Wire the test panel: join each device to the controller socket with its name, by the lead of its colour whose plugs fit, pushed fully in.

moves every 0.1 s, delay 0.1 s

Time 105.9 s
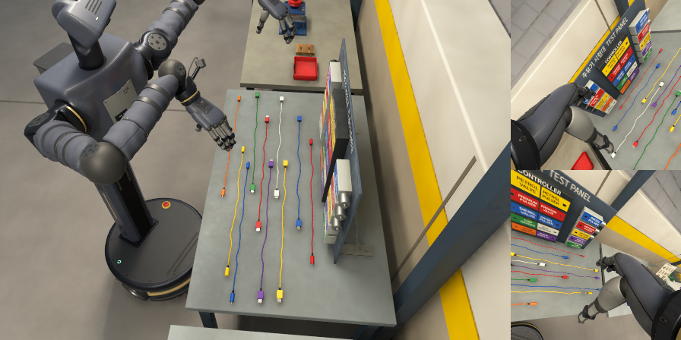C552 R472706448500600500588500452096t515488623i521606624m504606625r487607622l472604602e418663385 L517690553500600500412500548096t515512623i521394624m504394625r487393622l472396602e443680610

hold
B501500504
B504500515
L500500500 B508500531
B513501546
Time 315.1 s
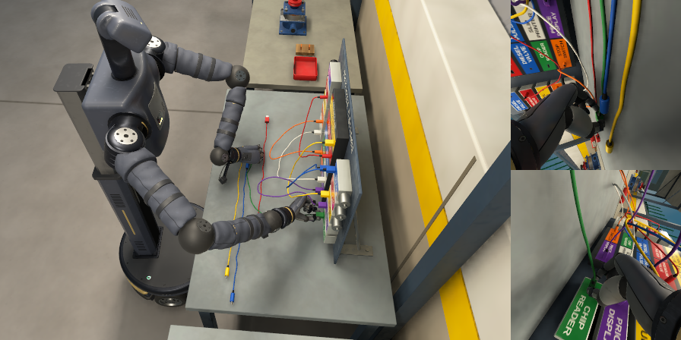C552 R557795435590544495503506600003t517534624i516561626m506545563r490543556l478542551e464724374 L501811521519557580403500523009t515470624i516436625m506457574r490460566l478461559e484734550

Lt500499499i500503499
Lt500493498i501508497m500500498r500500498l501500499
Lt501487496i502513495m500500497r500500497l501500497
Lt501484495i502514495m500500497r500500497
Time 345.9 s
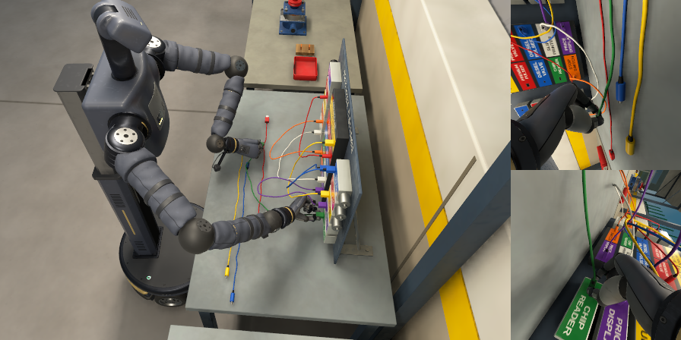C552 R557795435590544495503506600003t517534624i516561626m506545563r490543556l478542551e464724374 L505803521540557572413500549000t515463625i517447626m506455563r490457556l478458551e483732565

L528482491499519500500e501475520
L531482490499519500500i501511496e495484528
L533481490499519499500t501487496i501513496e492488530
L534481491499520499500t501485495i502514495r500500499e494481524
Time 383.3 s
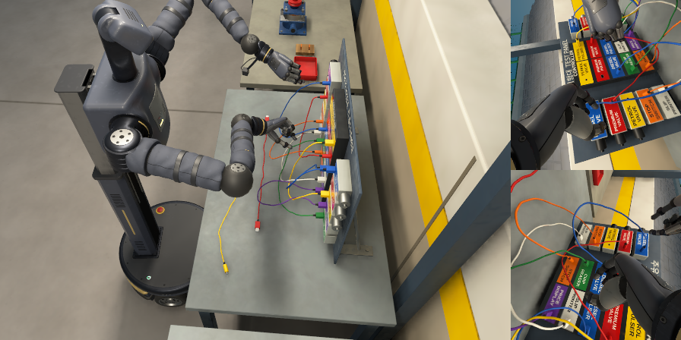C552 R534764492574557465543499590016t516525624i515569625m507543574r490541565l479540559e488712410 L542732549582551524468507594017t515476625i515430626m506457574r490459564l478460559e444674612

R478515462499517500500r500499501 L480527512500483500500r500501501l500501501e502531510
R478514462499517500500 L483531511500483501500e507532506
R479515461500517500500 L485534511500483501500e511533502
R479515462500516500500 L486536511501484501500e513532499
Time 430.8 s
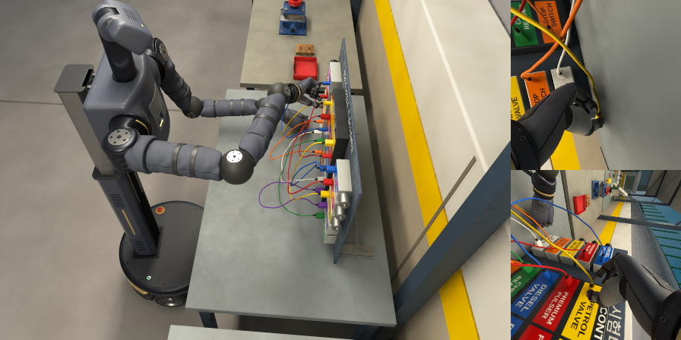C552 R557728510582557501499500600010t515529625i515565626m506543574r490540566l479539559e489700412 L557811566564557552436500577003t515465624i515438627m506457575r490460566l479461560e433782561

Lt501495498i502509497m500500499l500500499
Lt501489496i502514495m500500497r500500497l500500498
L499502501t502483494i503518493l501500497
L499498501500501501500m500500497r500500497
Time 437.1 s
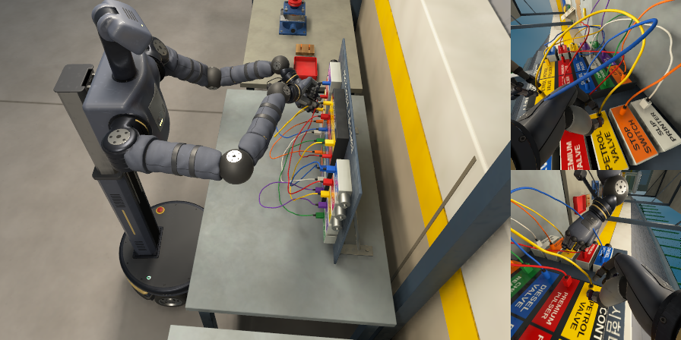C552 R557728510582557501499500600010t515529625i515565626m506543574r490540566l479539559e489700412 L561762539582558496506499600001t514465624i517443626m506455563r490457556l478458551e456760583

hold
hold
L505500500499500499500t504470487i505530485
L506499501499501497500t504468485i505532483
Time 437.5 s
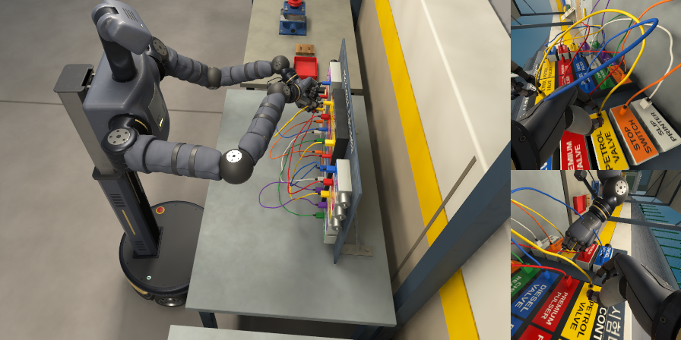C552 R557728510582557501499500600010t515529625i515565626m506543574r490540566l479539559e489700412 L562762539582558495506499600001t514465624i517443626m506455563r490457556l478458551e456760583

L507499503499505496500
L508500504499508496500
L508499502500504499500
L509497499500497501500
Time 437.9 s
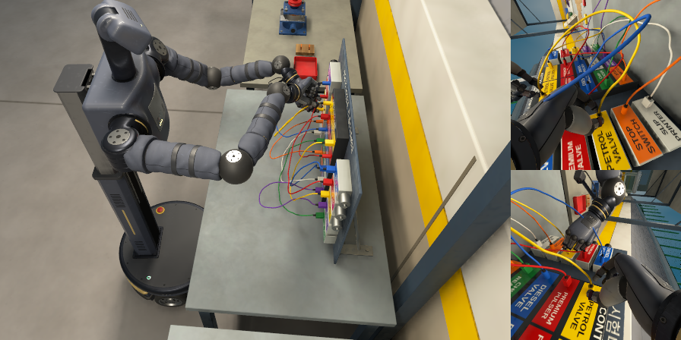C552 R557728510582557501499500600010t515529625i515565626m506543574r490540566l479539559e489700412 L562762539584554489513500599001t515464624i516443626m506455563r490457556l478458551e456760583

L509499497500492497500
L508502497500492492500
L508504500499498490500
L509504503499504491500
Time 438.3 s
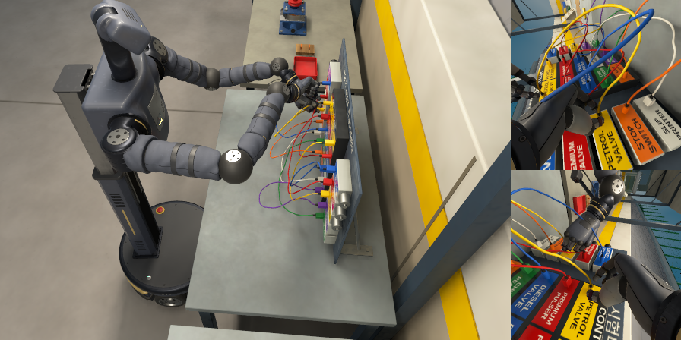C552 R557728510582557501499500600010t515529625i515565626m506543574r490540566l479539559e489700412 L562762538586550495506499600001t516464624i517443626m506455563r490457556l478458551e454762582

L510501503500504497500
L511497502500502503500
L510497501500500504500
hold
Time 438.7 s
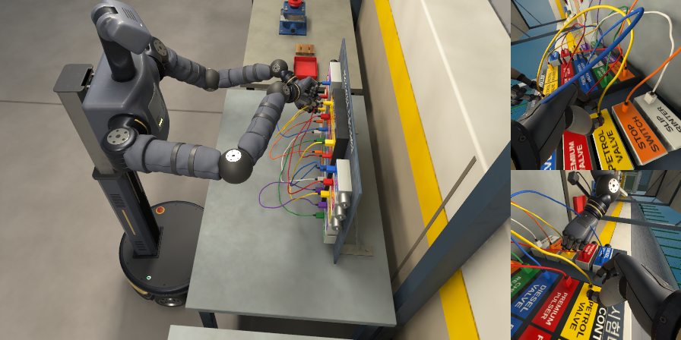C552 R557728510582557500499500600010t515529625i515565626m506543574r490540566l479539559e489700412 L563763538588547490511499599001t516464624i517442626m506455563r490457556l478458551e454762582

hold
hold
hold
L503500501t502472487i505529485m500500501
L499500500t501485494i502515493m500500502r500501502l500500502
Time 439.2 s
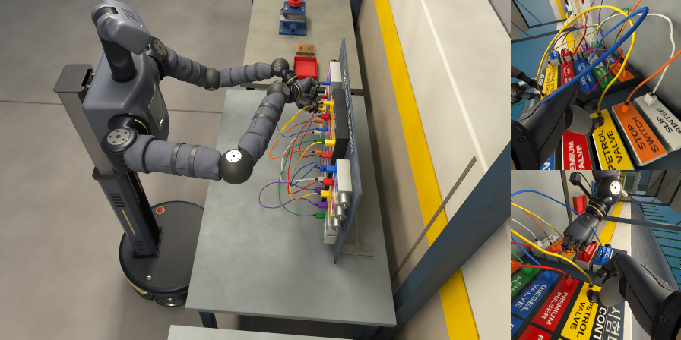C552 R557728510582557500499500600010t515529625i515565626m506543574r490540566l479539559e489700412 L563762538587548491511500599001t516464624i517442626m506455563r490457556l478458551e454762583

L498500500t499502499i499498498m500501506r500502507l501503505
L498499501t500508500i499492499m500501506r500502509l501503507
L495499501t500509500i499491500r500501506l500502507
L492499500t500507501i499492501m500500502l500500505
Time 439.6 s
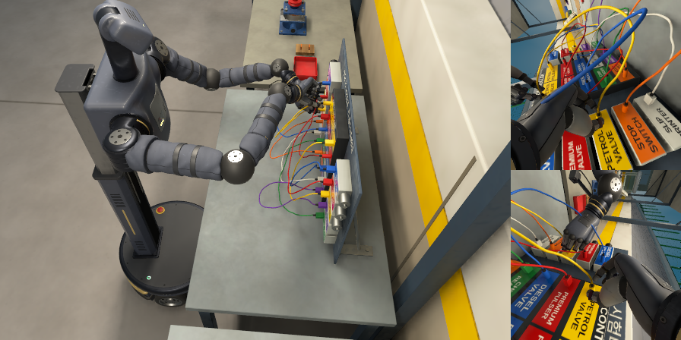C552 R558728510582557500499500600010t515529625i515565626m506543574r490540566l479539559e489700412 L563763539587548491510500599005t515467624i516439625m506456568r490460563l479461556e453762583

L491499499500500502500t500502501i500498501m500500502r500500501l500500504
L493500500501499503500i500501500m500500502r500500501l500500501
L496500500501498505500t500499500m500500502l500500499
L499500500501498508500m500500502
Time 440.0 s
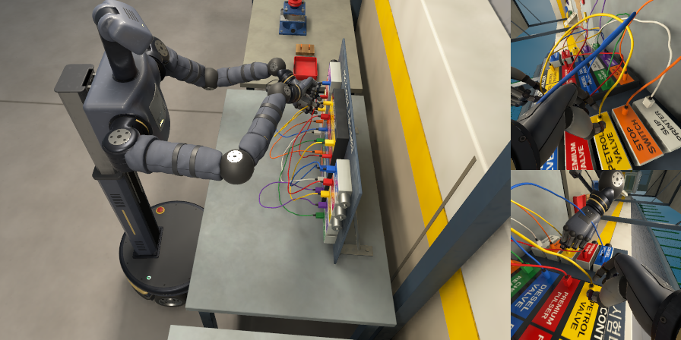C552 R558728510582557501499500600010t515529625i515565626m506543574r490540566l479539559e489700412 L560762539587549492510500600014t515474625i515433626m506456571r490460566l479461561e451762585

L500499500500498508500m500500502
L500500500500498506500m500500502
hold
hold
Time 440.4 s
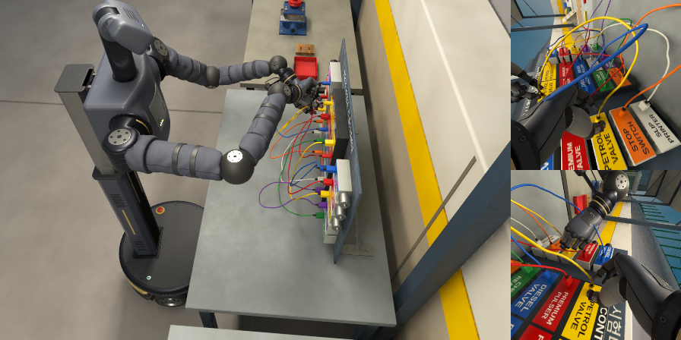C552 R558728510582557500499500600010t515529625i515565626m506543574r490540566l479539559e489700412 L559763539581558494507500600013t515473625i515433625m506456573r490460566l479461560e454760585

hold
Le501495506
L500499499e501484519
Le501475528
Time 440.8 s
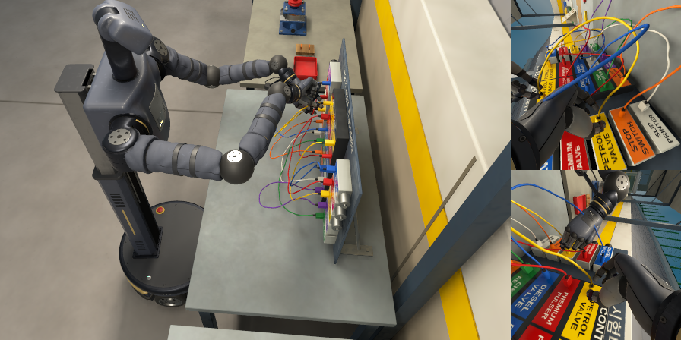C552 R558728510582557501499500600010t515529625i515565626m506543574r490540566l479539559e489700412 L559763539581558495507500600013t515473625i515433625m506456574r490460566l479461560e454759586

Le502471529
Le502470526
L500500500e503469522
L500500499500501500500e504469519
